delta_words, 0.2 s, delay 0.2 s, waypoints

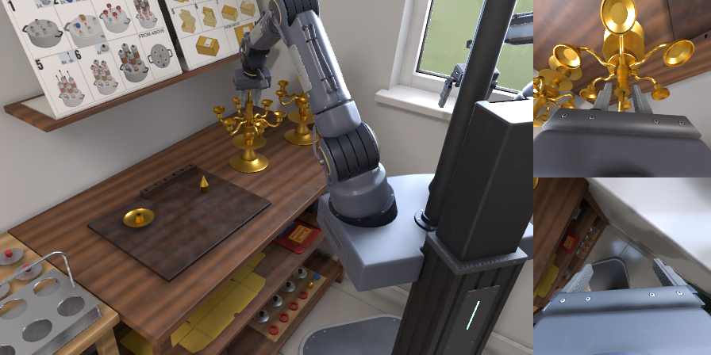R 592 495 1199, -2 97 26, 100 0 8, 110. L -40 562 1324, -9 94 33, -96 0 -28, 37. Base. Camera 799, 2 54 84, 100 -3 0

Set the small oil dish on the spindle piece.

R right 0 tipaway 0 L right 6 up 22 near 51 tipleft 1 B500500500
